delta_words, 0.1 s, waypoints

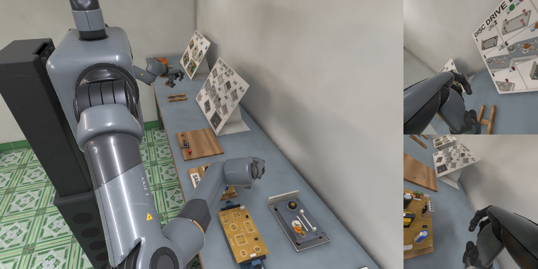R 176 614 561, 20 97 14, 44 -22 87, 10, tips 17 28 108, 26 65 109, 6 44 74, -13 40 66. L -146 564 1274, 11 94 33, -53 33 -78, 20, tips 17 -21 108, 26 -71 109, 6 -44 74, -13 -40 66. Base. Camera 714, 0 60 80, 100 0 0

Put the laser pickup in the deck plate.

R left 40 away 50 tipnear 3 ccw 17 tipright 3 close 1t500500500i500499500m500499500r500500500 L right 0 tipnear 1 cw 1 open 1t500500500m500500500r500500500 B500500500
